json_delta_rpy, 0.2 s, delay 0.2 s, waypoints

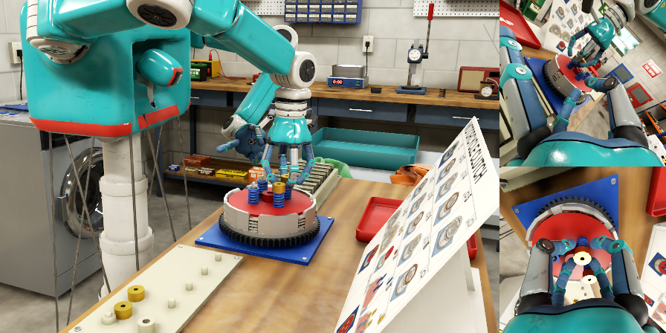R 483 -189 959, -1 -1 -100, 43 -90 0, 32, tips 0 -23 123, 23 0 123, 0 23 123, -23 0 123. L 388 -44 978, 52 -85 1, 1 2 100, 12, tips 0 13 123, 96 0 109, 0 -13 123, -93 0 111. Base. Camera 657 -1074 1242, -26 92 -28, 96 28 2

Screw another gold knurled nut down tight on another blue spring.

{"right": {"position": {"x": -0.1, "y": 0.9, "z": -0.5}, "rotation": {"roll": 0.6, "pitch": 0.2, "yaw": 51.4}, "thumb": {"thumb_x": 0.0, "thumb_y": -0.6, "thumb_z": 0.5}, "index": {"index_x": -1.0, "index_y": 0.0, "index_z": -0.5}, "middle": {"middle_x": 0.0, "middle_y": 0.6, "middle_z": 0.2}, "ring": {"ring_x": -0.4, "ring_y": 0.0, "ring_z": 0.1}}, "left": {"position": {"x": 0.3, "y": 0.3, "z": 0.7}, "grip": 0.09, "thumb": {"thumb_x": 0.0, "thumb_y": -0.5, "thumb_z": 0.2}, "index": {"index_x": -0.4, "index_y": 0.0, "index_z": 0.2}, "middle": {"middle_x": 0.0, "middle_y": 0.1, "middle_z": 0.0}, "ring": {"ring_x": -2.3, "ring_y": 0.0, "ring_z": -2.3}}}
